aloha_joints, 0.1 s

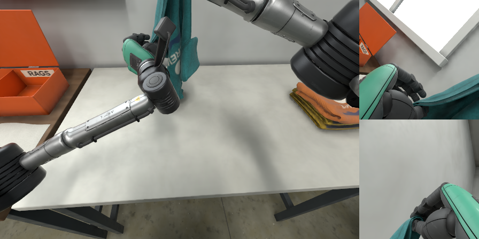R joints 109 9 -74 86 -21 -99 68, 644 -31 489, 85 -46 -24, 21 -13 97, 0, tips 16 39 125, 22 53 126, 4 49 126, -13 47 121, -27 49 110. L joints 67 22 -64 112 -30 -95 148, 621 42 254, 95 -31 -11, -32 -93 -17, 9, tips 15 -34 124, 21 -59 125, 4 -58 125, -13 -58 122, -28 -60 109. Torso joints 180. Base. Head -4 36. Camera 176 -6 422, 67 -6 -74, -7 -100 1
[1.166, 0.385, -1.116, 1.947, -0.529, -1.650, 2.580, 0.09, 0.015, -0.034, 0.124, 0.021, -0.059, 0.125, 0.004, -0.058, 0.125, -0.013, -0.058, 0.122, -0.028, -0.060, 0.109, 1.900, 0.164, -1.295, 1.503, -0.372, -1.723, 1.183, 0.00, 0.016, 0.039, 0.125, 0.022, 0.053, 0.126, 0.004, 0.049, 0.126, -0.013, 0.047, 0.121, -0.027, 0.049, 0.110, 0.180, 0.000, 0.000, 0.000, -0.068, 0.630]

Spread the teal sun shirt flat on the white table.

[1.165, 0.385, -1.116, 1.947, -0.529, -1.650, 2.580, 0.01, 0.015, -0.039, 0.124, 0.021, -0.054, 0.125, 0.004, -0.053, 0.125, -0.013, -0.053, 0.122, -0.027, -0.055, 0.109, 1.900, 0.164, -1.295, 1.503, -0.372, -1.723, 1.183, 0.00, 0.017, 0.064, 0.114, 0.020, 0.037, 0.120, 0.005, 0.043, 0.122, -0.013, 0.047, 0.121, -0.027, 0.049, 0.110, 0.180, 0.000, 0.000, 0.000, -0.069, 0.631]
